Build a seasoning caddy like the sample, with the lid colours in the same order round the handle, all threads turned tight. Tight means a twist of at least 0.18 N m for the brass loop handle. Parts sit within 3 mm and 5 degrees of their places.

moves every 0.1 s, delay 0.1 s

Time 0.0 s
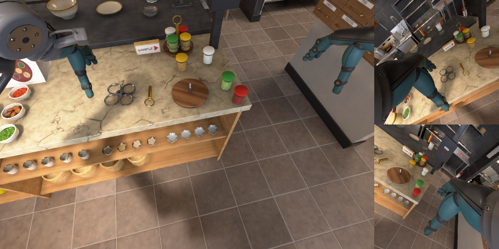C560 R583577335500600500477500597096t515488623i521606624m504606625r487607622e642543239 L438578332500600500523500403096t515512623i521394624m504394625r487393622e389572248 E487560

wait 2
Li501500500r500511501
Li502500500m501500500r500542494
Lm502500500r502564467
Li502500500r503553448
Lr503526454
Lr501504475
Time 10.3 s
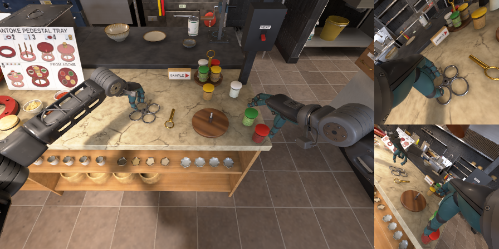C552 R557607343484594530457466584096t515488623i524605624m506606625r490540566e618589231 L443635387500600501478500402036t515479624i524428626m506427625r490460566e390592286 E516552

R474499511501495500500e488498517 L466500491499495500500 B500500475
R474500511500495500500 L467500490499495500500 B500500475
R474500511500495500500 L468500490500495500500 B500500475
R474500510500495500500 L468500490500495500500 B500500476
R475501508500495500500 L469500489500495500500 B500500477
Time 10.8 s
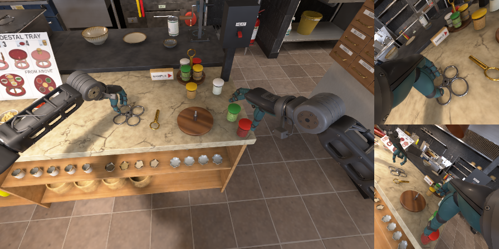C552 R543607349482594529450466579096t515488623i524605624m506606625r490540566e610589240 L426635382500600500488500401036t515479624i524428626m506427625r490460566e378590278 E516552

R475500508500496500500 L470500489500496500500 B500500477
R476500508500496500500 L471500489500496500500 B500500477
R477500507500496500500 L473499489500496500500 B500500478
R478500506500496500500 L474500489500496500500 B500500480
R479500506500496500500 L475500489500496500500 B500500481
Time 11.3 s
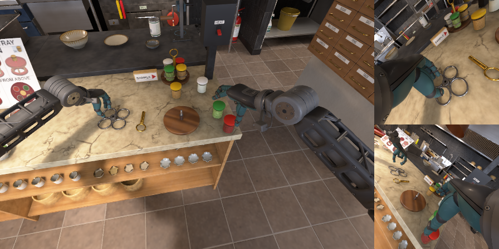C552 R530607353480594527443466575096t515488623i524605624m506606625r490540566e602589248 L410635376500600500496500400036t515479624i524428626m506427625r490460566e369587269 E516552

R479500505500496500500 L477500490500496500500 B500500482
R481500504500497500500 L479500491500497500500 B500500483
R483500504500497500500e490497508 L480500491499497500500 B500500484
R484500504500497500500e491496507 L482500491499497500500 B500500485
R485499503500497500500 L484499492500497500500 B500500487
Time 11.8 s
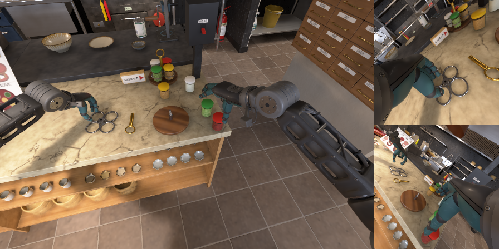C552 R520607355478594526439466571096t515488623i524605624m506606625r490540566e595589253 L399635371500600500502500400036t515479624i524428626m506427625r490460566e363583262 E516552

R487499502 L486500492 B500500489
R489500502501498500500 L488500493500498500500 B500500490
R491501502 L490500494500498500500 B500500491
R493500502500499500500 L492500496 B500500493
R494500501 L493500497500499500500 B500500494
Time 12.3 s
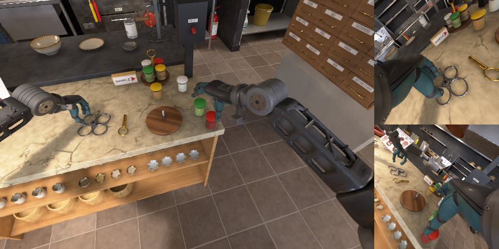C552 R514607356477594526436466569096t515488623i524605624m506606625r490540566e591588255 L392635367500600500506500400036t515479624i524428626m506427625r490460566e360580258 E516552

R495500501500499500500 L495500498 B500500496
L498500498
hold
hold
hold
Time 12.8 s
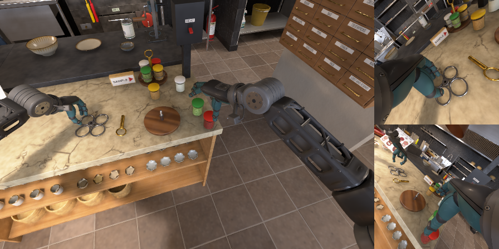C552 R512607356477594525435466568096t515488623i524605624m506606625r490540566e590588256 L391635366500600500507500400036t515479624i524428626m506427625r490460566e359579257 E516552

R500500500
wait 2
L501504504
L501510509
L502521515
L502529516
L502531511
